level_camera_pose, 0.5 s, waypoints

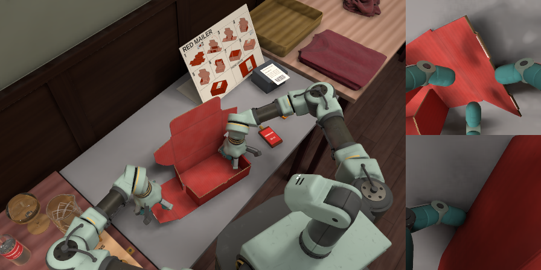R 116 1185 743, -1 100 0, -84 -1 -54, 12, tips 0 -17 133, 8 5 130, -13 7 130. L -162 1128 530, 18 97 13, -80 22 -56, 46, tips 0 33 133, 26 -15 132, -26 -15 133. Base. Camera 1185, 0 81 59, 100 0 0
R529796436499600500416499446012t500500500i500500500m500500500 L459782383518597513420522444046t500500500i500500500m500500500 B500500500

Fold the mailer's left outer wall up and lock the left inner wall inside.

R529798436499600500416499446014t500501500i501501502m498501502 L470775391519597513420523444040t500492498
